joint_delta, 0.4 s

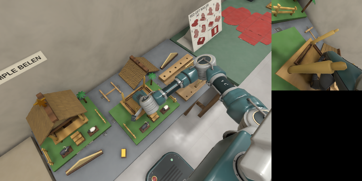R joints 72 34 -101 112 29 -88 81, 507 -83 69, 0 -31 -95, 100 1 0, 20, tips 17 22 107, 17 70 108, 6 45 65, -10 43 58, -20 38 54. Torso joints 741. Base. Camera 213 198 897, 39 -33 -86, -67 -74 -2

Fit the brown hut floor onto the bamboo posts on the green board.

R500500500501501499500504t499496500i499503500m500500501r500499500l500500500 B500500500
